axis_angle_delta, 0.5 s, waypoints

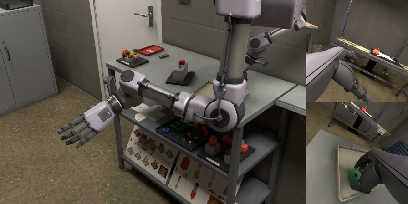R 145 -338 30, 0 0 -100, 70 72 0, 34, tips 15 22 124, 23 71 125, 5 71 125, -11 40 63, -27 38 57. L 492 391 176, 81 27 -51, 24 -96 -12, 96, tips 15 12 123, 26 -105 124, 5 -106 125, -16 -106 122, -40 -102 103. Base. Camera -154 1020 734, 42 -76 -49, -89 -46 -4

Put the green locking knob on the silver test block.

right position: 2.6 -0.3 3.0; rotation: -0.42 -0.57 0.71 6.2; gripper: 1.9; thumb: 0.2 2.6 -0.8; index: -0.1 -1.3 -0.3; middle: 0.0 -1.4 -0.4; ring: 0.0 0.1 -0.5; little: 0.0 0.0 -0.3
base: 0.0 0.0 0.0
